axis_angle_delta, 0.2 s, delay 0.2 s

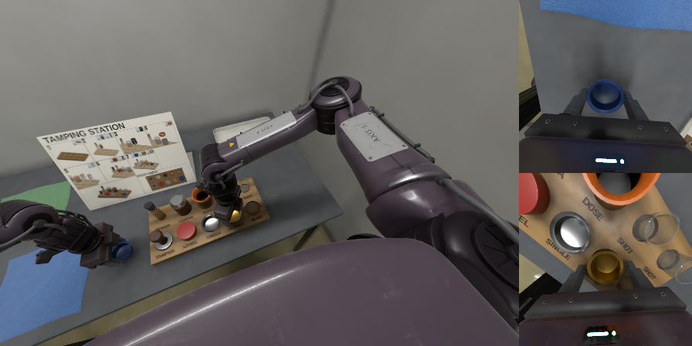R 392 -20 58, 0 0 -100, 80 -60 0, 77. L 400 361 42, -1 0 -100, 100 5 -1, 66. Base. Camera 124 -23 658, 54 -21 -81, -36 -93 0

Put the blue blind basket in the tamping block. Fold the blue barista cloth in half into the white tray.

right position: 0.1 -0.2 3.6; rotation: 0.21 -0.97 -0.15 0.1
left position: -0.2 -0.6 7.1; rotation: -0.24 -0.48 -0.85 0.3; gripper: 6.4
